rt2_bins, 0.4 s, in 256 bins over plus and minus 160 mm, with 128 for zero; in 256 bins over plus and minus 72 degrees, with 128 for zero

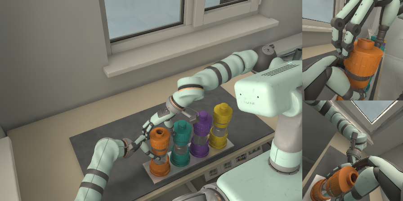R 387 150 204, 0 -1 -100, 37 93 -1, 75, tips 13 -4 104, 18 82 105, 4 83 105. L 388 151 124, -51 -66 -56, -79 61 0, 52, tips 11 -7 104, 17 -71 105, 4 -72 105. Base. Camera -157 447 886, 68 -34 -65, -46 -89 -3

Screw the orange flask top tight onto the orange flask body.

0 128 129 128 128 128 132 106 128 134 128 128 122 128 128 123 128 128 128 128 128 128 128 136 129 128 128 128 128 128 128 128 128 128 128 128
